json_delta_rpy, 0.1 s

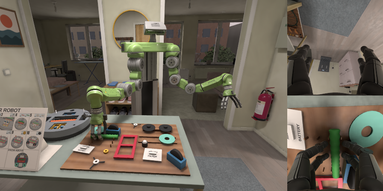R 376 -596 31, 0 0 -100, -82 57 0, 35, tips 19 -25 147, 18 25 146, -18 25 147, -18 -25 146. L 551 455 34, 41 -14 -90, 32 95 0, 126, tips 18 74 147, 18 -74 147, -18 -74 147, -18 74 147. Base. Camera 1118 -730 506, -82 48 -31, 51 86 -1

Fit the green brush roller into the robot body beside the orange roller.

{"right": {"grip": 0.25, "thumb": {"thumb_x": 0.0, "thumb_y": 2.9, "thumb_z": 0.6}, "index": {"index_x": 0.0, "index_y": -2.1, "index_z": 0.0}, "middle": {"middle_x": 0.0, "middle_y": -3.5, "middle_z": -0.1}, "ring": {"ring_x": 0.0, "ring_y": 2.1, "ring_z": 0.0}}}
